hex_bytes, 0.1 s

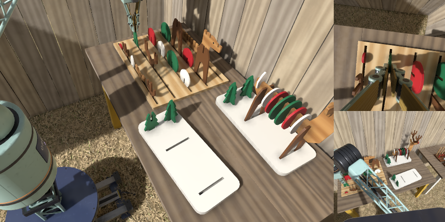R -179 746 1274, 0 100 0, 90 0 44, 7. Base. Camera 875, 1 76 65, 100 -1 0

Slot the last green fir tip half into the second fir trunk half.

8018027A8800800800FFF800800800
